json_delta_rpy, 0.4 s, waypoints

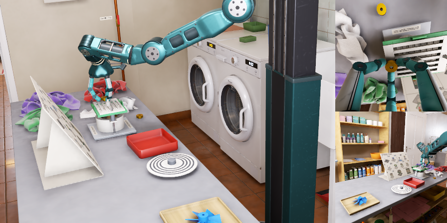R 557 -304 943, 0 1 -100, 53 85 1, 29, tips 0 -23 153, 20 11 153, -20 11 153. Base. Camera 624 1483 1514, -17 -92 -35, -98 20 -7

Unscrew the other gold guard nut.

{"arm": {"position": {"x": -0.4, "y": -0.1, "z": 1.3}, "rotation": {"roll": -0.3, "pitch": 0.3, "yaw": 0.3}, "grip": 0.07, "thumb": {"thumb_x": 0.0, "thumb_y": 9.1, "thumb_z": -3.0}, "index": {"index_x": -10.6, "index_y": -6.0, "index_z": -4.7}, "middle": {"middle_x": 10.5, "middle_y": -6.3, "middle_z": -4.9}}}
